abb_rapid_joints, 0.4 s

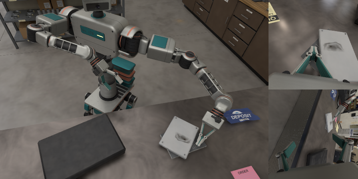R joints 104 -10 -98 102 -121 39 -58, 321 320 139, 4 77 -64, 3 64 77, 144. L joints 106 106 -114 53 -63 73 -96, 348 896 31, 72 -11 -68, -14 -99 0, 0. Torso joints 338. Camera 934 797 947, -59 -33 -73, -51 86 3
T_ROB_R: MoveAbsJ [103.9,-9.6,-98.0,102.4,-120.6,39.0,-57.5], vmax, fine, tool0;
T_ROB_R: g_MoveTo 143.8;
T_ROB_L: MoveAbsJ [105.9,106.3,-113.8,53.3,-63.1,73.4,-96.1], vmax, fine, tool0;
T_ROB_L: g_MoveTo 0.0;
Set_torso [337.7];

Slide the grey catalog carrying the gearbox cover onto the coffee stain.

T_ROB_R: MoveAbsJ [103.7,-10.6,-98.2,100.7,-119.4,38.7,-58.7], vmax, fine, tool0;
T_ROB_L: MoveAbsJ [106.6,105.3,-117.0,51.5,-62.1,72.4,-96.6], vmax, fine, tool0;
T_ROB_L: g_MoveTo 0.4;
